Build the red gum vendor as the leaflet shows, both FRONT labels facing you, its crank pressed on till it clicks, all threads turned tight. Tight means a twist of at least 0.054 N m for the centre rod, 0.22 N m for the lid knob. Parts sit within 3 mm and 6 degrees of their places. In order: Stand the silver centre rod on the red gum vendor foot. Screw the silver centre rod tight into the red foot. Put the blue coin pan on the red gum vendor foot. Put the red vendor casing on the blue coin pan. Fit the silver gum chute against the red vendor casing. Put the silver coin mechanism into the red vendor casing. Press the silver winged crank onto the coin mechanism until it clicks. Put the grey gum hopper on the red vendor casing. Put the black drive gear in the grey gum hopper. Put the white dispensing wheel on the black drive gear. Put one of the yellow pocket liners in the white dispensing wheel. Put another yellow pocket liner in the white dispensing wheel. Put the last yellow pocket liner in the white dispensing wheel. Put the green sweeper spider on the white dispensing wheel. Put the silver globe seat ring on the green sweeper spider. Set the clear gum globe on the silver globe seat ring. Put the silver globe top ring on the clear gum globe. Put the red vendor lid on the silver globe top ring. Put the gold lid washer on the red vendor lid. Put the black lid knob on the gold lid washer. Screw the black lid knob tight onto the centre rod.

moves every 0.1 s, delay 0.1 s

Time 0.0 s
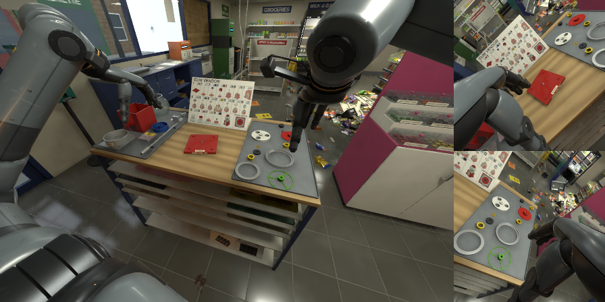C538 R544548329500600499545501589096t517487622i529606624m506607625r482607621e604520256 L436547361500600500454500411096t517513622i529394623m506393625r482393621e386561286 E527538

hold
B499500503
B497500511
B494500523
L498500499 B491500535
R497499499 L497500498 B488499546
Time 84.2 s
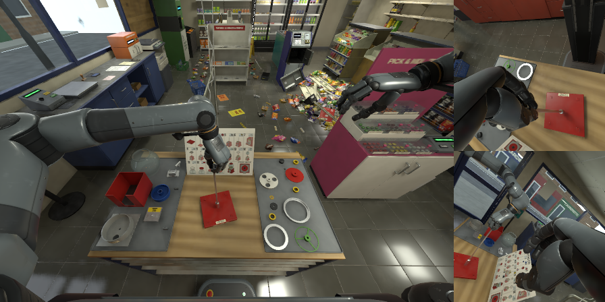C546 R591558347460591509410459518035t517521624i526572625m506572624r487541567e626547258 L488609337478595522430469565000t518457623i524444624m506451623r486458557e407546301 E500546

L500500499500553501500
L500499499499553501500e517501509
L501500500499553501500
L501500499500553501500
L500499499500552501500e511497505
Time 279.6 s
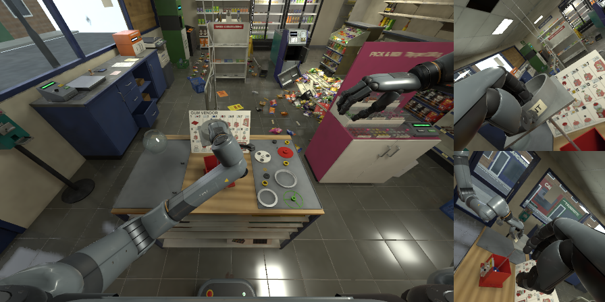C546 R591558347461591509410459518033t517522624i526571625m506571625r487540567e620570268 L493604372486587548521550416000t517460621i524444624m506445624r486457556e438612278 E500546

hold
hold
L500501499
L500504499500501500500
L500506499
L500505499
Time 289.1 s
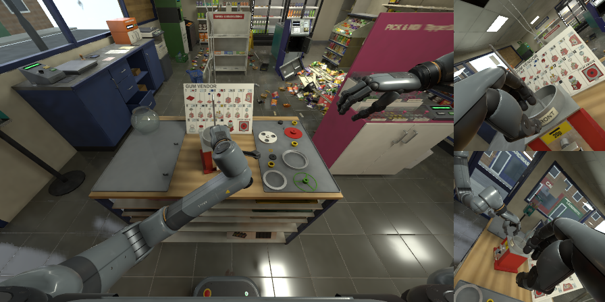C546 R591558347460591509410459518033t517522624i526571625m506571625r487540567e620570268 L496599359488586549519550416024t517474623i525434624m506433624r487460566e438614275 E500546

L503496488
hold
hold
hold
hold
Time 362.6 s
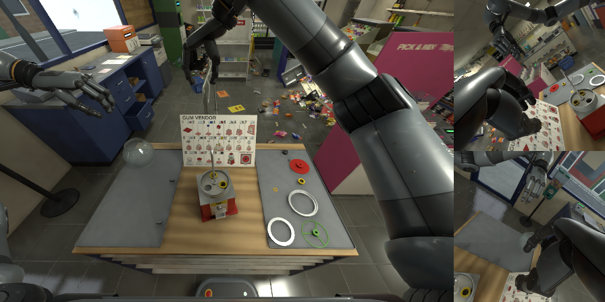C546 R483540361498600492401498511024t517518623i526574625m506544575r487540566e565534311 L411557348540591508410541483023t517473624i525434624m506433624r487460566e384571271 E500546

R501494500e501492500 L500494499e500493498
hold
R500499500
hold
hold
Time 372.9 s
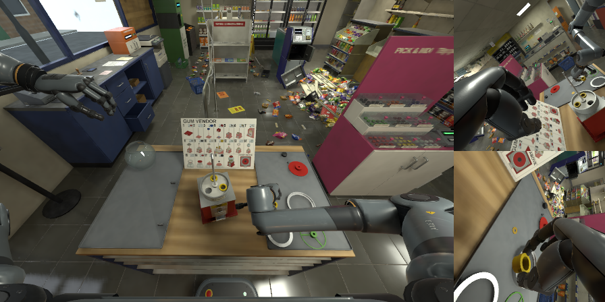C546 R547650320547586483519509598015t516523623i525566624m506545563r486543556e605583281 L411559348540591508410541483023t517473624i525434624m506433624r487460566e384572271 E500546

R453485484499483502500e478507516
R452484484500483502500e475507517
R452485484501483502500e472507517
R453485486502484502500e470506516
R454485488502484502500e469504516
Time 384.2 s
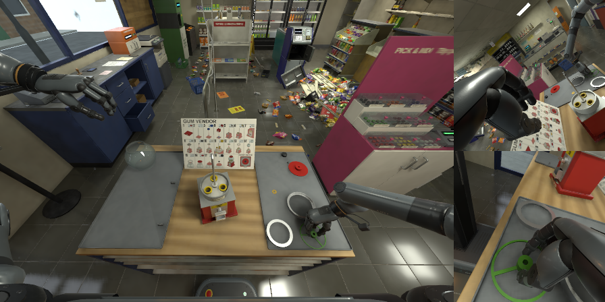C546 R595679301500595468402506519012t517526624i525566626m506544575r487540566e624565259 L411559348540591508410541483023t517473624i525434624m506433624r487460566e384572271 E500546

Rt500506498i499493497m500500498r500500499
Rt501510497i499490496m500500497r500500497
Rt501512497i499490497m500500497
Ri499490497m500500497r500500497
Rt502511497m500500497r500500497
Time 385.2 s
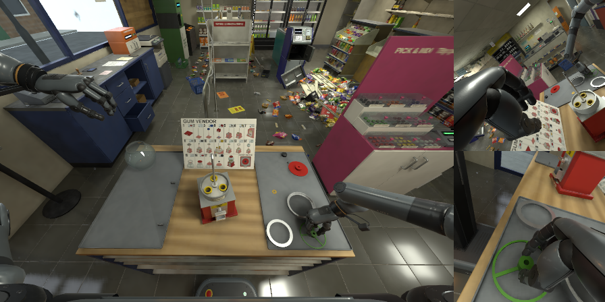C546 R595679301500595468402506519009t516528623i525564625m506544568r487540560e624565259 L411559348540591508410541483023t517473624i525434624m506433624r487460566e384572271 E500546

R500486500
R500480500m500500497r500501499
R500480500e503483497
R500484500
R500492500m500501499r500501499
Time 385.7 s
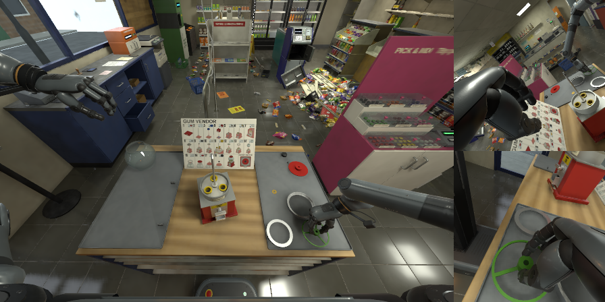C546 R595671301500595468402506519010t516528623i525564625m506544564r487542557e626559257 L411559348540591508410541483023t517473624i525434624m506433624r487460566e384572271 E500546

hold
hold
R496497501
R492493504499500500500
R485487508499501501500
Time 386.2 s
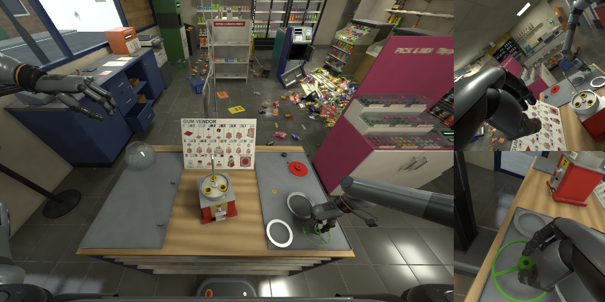C546 R594668301500595467402506519010t516528623i525564625m506545563r486543556e626557257 L411559348540591508410541483023t517473624i525434624m506433624r487460566e384573271 E500546

R478482512
R471475515498502501500
R467471517498502502500
R465468518498502502500
R464467517498502501500
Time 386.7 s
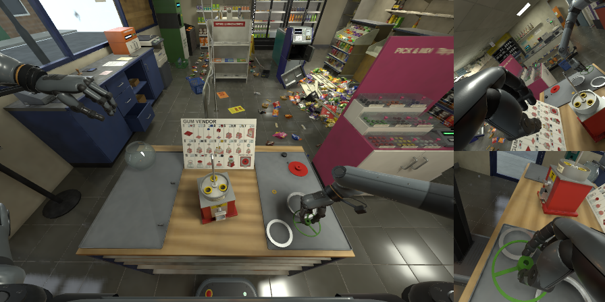C546 R581657308497594465402505521010t516528623i525564625m506545563r486543556e626554259 L411559348540591508410541483023t517473624i525434624m506433624r487460566e384573271 E500546

R465467516498503501500
R465466515e497491510
R466466514499502500500e497490510 Le499499499
R467466513499503500500e496491509
R466464512499503500500
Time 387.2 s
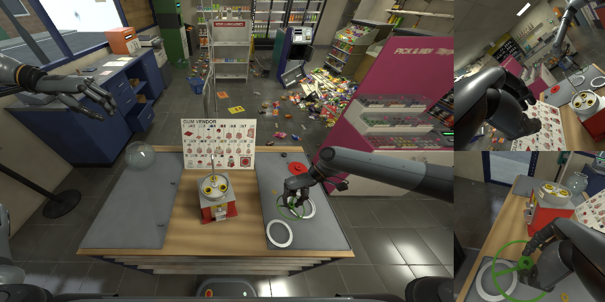C546 R562638317494593462403504525010t516528623i525564625m506545563r486543556e624550264 L411559348540591508410541483023t517473624i525434624m506433624r487460566e384572271 E500546

R466463511500503500500
R466463510500503500500
R467463510500503499500
R468463509501504499500
R468463507501504499500
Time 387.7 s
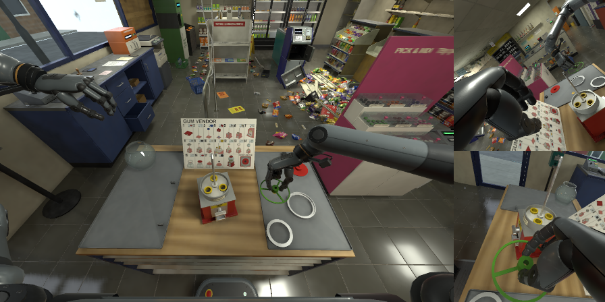C546 R543617323493592462405506531010t516528623i525564625m506545563r486543556e622546270 L411559348540591508410541483023t517473624i525434624m506433624r487460566e383572271 E500546

R469461507501504499500
R468460506501505500500e492488513
R468461505502506500500
R469462504502506499500
R468466504502505499500
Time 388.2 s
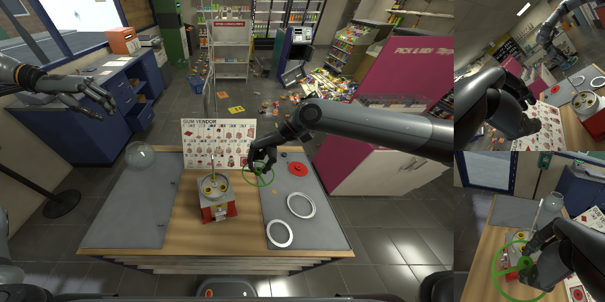C546 R525596327491593465408506539010t516528623i525564625m506545563r486543556e618541277 L411559348540591508410541483023t517473624i525434624m506433624r487460566e383572270 E500546

R467471506502504500500
R465480509502504501500
R462488511e478498526
R462496512500501500500e475499527
R462500513
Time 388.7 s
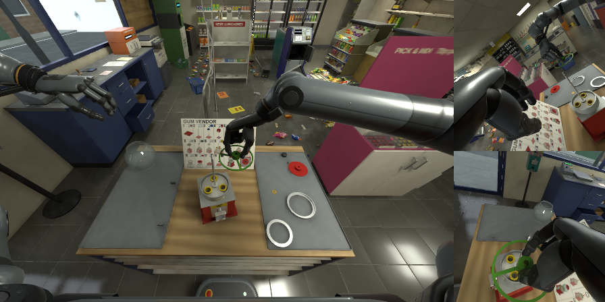C546 R506583331490594468411506546010t516528623i525564625m506545563r486543556e608538289 L411559348540591508410541483023t517473624i525434624m506433624r487460566e383572271 E500546

R466501512
R472502510t504511497
R481501507
R490500504
R497500501
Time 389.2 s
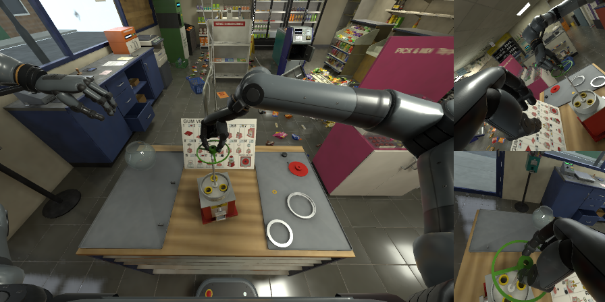C546 R489583337490594467411507546010t518528623i525564625m506545563r486543556e595540300 L411559348540591508410541483023t517473624i525434624m506433624r487460566e384572270 E500546

Rt501510498
R500500500501500500500
R500500500
hold
hold
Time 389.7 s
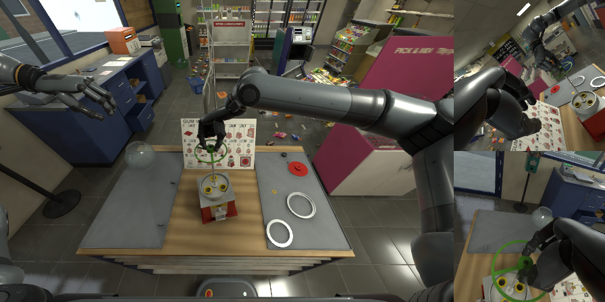C546 R488583338490594469412506546010t517527624i525563625m506545563r486543556e594540301 L411559348540591508410541483023t517473624i525434624m506433624r487460566e383572271 E500546

R501503499500499501500
R501506499500497501500
R501509500500497501500
R501512500500497502500
R501511500
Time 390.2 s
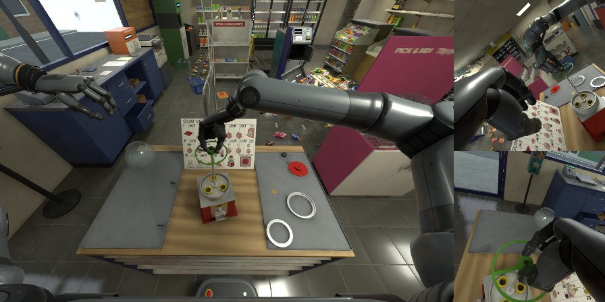C546 R488585338490594468410505544010t517527624i525563625m506545563r486543556e594542301 L411559348540591508410541483023t517473624i525434624m506433624r487460566e383572271 E500546

R500508500
hold
hold
hold
R501502499501500499500
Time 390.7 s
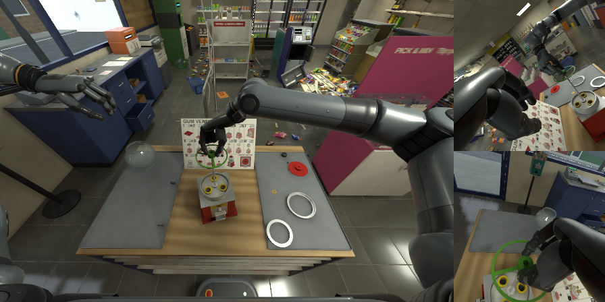C546 R488589338489594468409504542010t517527624i525563625m506545563r486543556e595544301 L411559348540591508410541483023t517473624i525434624m506433624r487460566e384572271 E500546

R501504500
R500507500
R500509500e500500500
R500509499
R501506500
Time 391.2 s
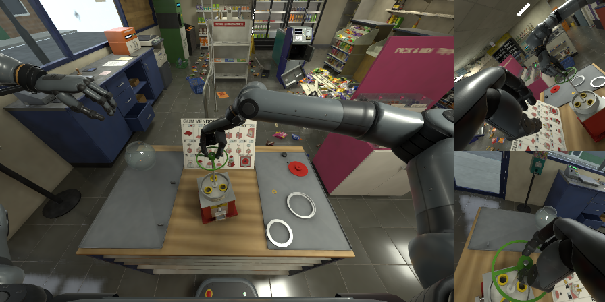C546 R488592337490594469409504542010t517527624i525563625m506545563r486543556e595544301 L411559348540591508410541483023t517473624i525434624m506433624r487460566e383572271 E500546

R500503500
R500501500
hold
hold
hold
R500503499e500502500 L500503500e501504501
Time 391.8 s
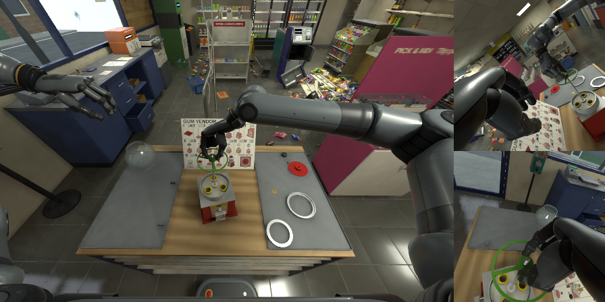C546 R488594338490594469409504542010t517527624i525563625m506545563r486543556e595545301 L411559348540591508410541483023t517473624i525434624m506433624r487460566e384572271 E500546

R500509499e500508500 L500509500e501510501
R500515500e500515500 L500515500e500516501
R500520501e500521500 L500520500e500520500
R500524501e500522500 L500524500e500522499
R500525500e500522500 L501525500e500523498
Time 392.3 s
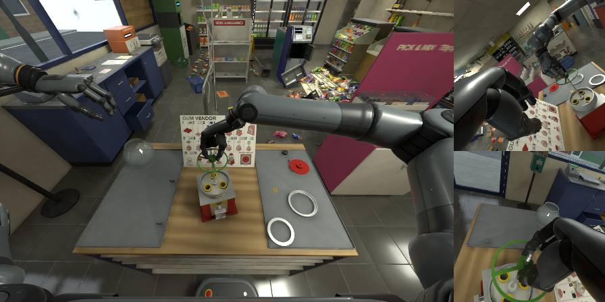C546 R488594338490594469409504542010t517527624i525563625m506545563r486543556e595545301 L411559348540591508410541483023t517473624i525434624m506433624r487460566e384573271 E500546

R500522499e500522500 L501522500e500522500
R501521499e500522500 L500521499e500521500
R501520500e500520500 L500519499e500520500
R500519500e500519500 L500519500e500519501
R500519500e500520500 L500520500e500520500
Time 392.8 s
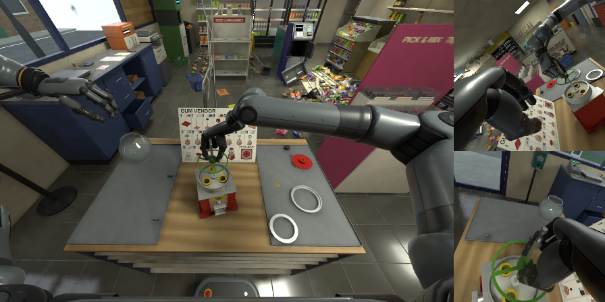C546 R488595337490594469409504542010t517527624i525563625m506545563r486543556e595545301 L411560348540591508410541483023t517473624i525434624m506433624r487460566e384573270 E500546

R500520500e500520500 L500520500e500520500
R500520500e500520500 L500519500e500520500
R500519499e500520500 L500519500e500520500
R500520499e500521500 L500521499e500521500
R500520500e500520500 L500520499e500521500
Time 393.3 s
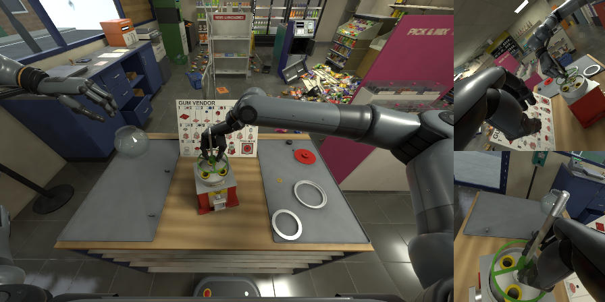C546 R488595337490594469409504542010t517527624i525563625m506545563r486543556e595545301 L411560348540591508410541483023t517473624i525434624m506433624r487460566e384573270 E500546

R500520500e500520500 L500520500e500520501
R501517500e500519500 L500516500e500518501
R501512500e500516500 L501512500e500515502
R500505500
hold
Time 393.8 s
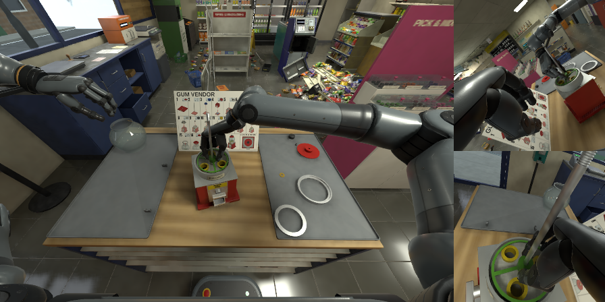C546 R488594337490594469409504542010t517527624i525563625m506545563r486543556e595545301 L411559348540591508410541483023t517473624i525434624m506433624r487460566e384573271 E500546

L500500499
hold
hold
Rt501509498i499491497
Rt501504499i500496499
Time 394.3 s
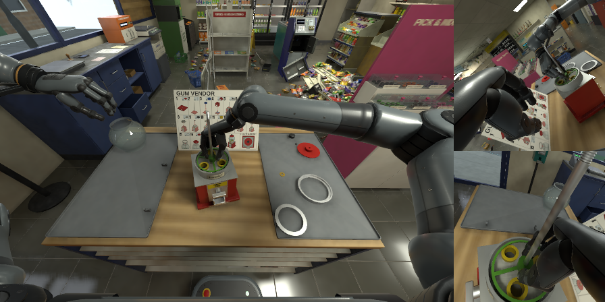C546 R488594338490594469409504542010t517527624i525563625m506545563r486543556e595545301 L411559348540591508410541483023t517473624i525434624m506433624r487460566e384573271 E500546

Rt500499500i500501500
Ri500501500
Rt500498500i500502500
Rt500498500i500502500
Rt500495500i500505500m500500501r500500501
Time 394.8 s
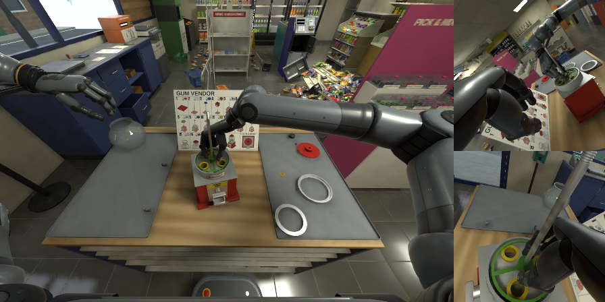C546 R488594338490594469409504542014t517525624i525566625m506545563r486543556e595545301 L411559348540591508410541483023t517473624i525434624m506433624r487460566e384573271 E500546

Ri500505500m500499505r500499505 L500500500
Rt500497500m500500506
Rm500500506r500499505
Rm500500506r500499505
R500498500m500500505r500499505
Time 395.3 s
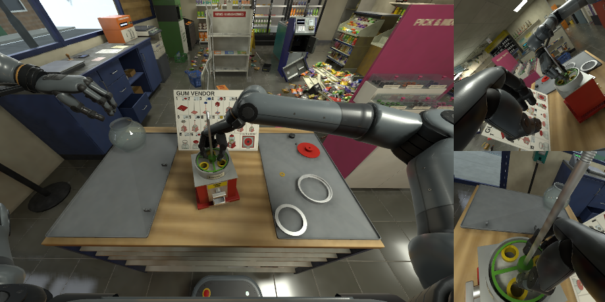C546 R488594338490594469409504542020t517521624i526571625m506545570r487541562e595545301 L411559348540591508410541483023t517473624i525434624m506433624r487460566e384573271 E500546

R500495500m500499504
R500489500
R501484500r500500501
R503481504
R505479510
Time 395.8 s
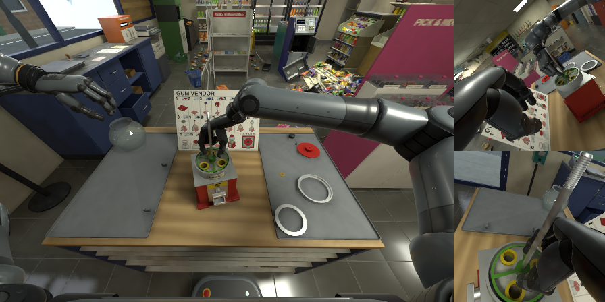C546 R489588338490595469409504542020t517521624i526571625m506544574r487540566e595543301 L411559348540591508410541483023t517473624i525434624m506433624r487460566e384573271 E500546

R509480518
R513482525
R515487529
R515491528
R511494521
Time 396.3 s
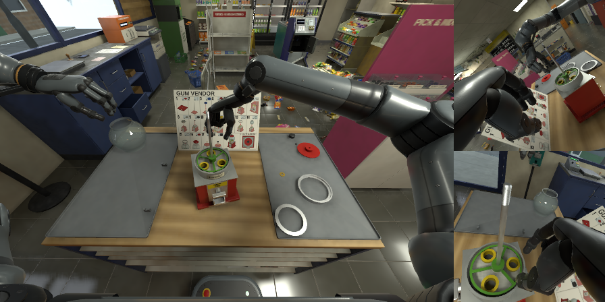C546 R495579350489594469409504542020t517521624i526571625m506543575r487540567e593541302 L411559348540591508410541483023t517473624i525434624m506433624r487460566e384573271 E500546

R507496513
R503498506
hold
hold
hold
Rt500496501i501507500m500501503
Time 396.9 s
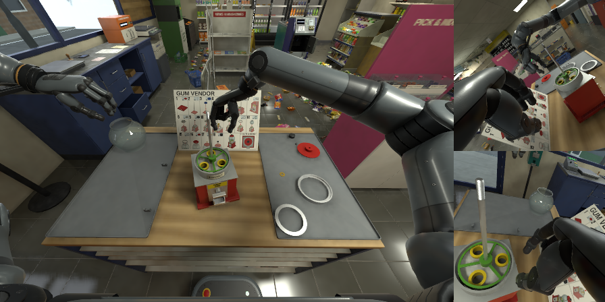C546 R497577355490595469409504542020t517521624i526571625m506543575r487540567e592541303 L411559348540591508410541483023t517473624i525434624m506433624r487460566e384573271 E500546

Rt499479501i502525498m500509519r500500510
Rt500460495i504544490m500539538r499518537
Rt500450484i505548483m500569534r495561546
Ri503532485m500578512r493580529
Rt501479487i502518489m500554495r493573501
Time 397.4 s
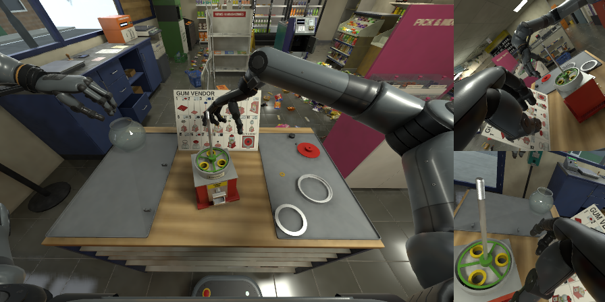C546 R497578355490595469409504542096t516477617i531619614m506592616r485573613e592541303 L411559348540591508410541483023t517473624i525434624m506433624r487460566e384573271 E500546

hold
Rr498515492
Ri500501499r499505497
Rt500498498
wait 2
Rt500501500i500498502m500498502r500498502
Ri500499501m500499500r500496503
Rt499506504i500496503m500498501
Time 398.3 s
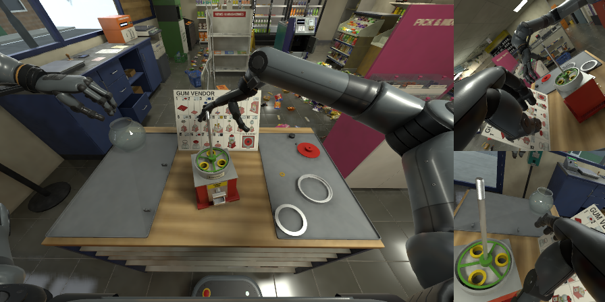C546 R497578355490595469409504542096t517464607i532629607m506630608r480631604e592541303 L411559348540591508410541483023t517473624i525434624m506433624r487460566e384573271 E500546

Rt500502501m500498502
Rt500504503i500496502m500498501r500499501
Rt500499500i500500501m500500501
Rm500499501
Rt500499499i500501500
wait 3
